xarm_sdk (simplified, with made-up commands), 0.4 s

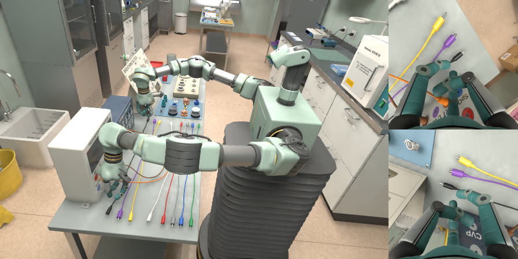R 631 -302 910, -3 -15 -99, 20 97 -15, 24, tips 0 28 102, 14 8 146, -14 8 146. L 631 266 911, 6 26 -96, 21 94 27, 24, tips 0 -29 103, 13 -7 147, -13 -8 146. Base. Camera 357 798 1614, 0 -82 -58, -100 -6 7
right.set_servo_cartesian([631.1, -302.5, 910.5, -171.1, 0.2, 168.1])
right.set_gripper_position(144)
right.move_thumb(0.0, 28.5, 102.5)
right.move_index(14.0, 7.5, 146.1)
right.move_middle(-13.8, 7.5, 146.4)
left.set_servo_cartesian([631.0, 265.6, 910.5, 164.6, 0.4, 167.6])
left.set_gripper_position(141)
left.move_thumb(0.0, -28.5, 102.8)
left.move_index(13.5, -7.5, 146.7)
left.move_middle(-13.4, -7.6, 146.4)
base.move(0.0, 0.0, 0.0)

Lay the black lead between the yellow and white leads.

right.set_servo_cartesian([631.0, -305.9, 898.8, -171.9, 0.0, 165.1])
right.set_gripper_position(143)
right.move_thumb(0.0, 28.6, 102.3)
right.move_index(13.8, 7.5, 146.1)
right.move_middle(-14.0, 7.8, 146.5)
left.set_servo_cartesian([630.5, 266.1, 898.4, 165.4, 0.0, 169.8])
left.set_gripper_position(140)
left.move_thumb(0.0, -28.6, 102.8)
left.move_index(14.0, -7.5, 146.7)
left.move_middle(-13.2, -7.6, 146.5)
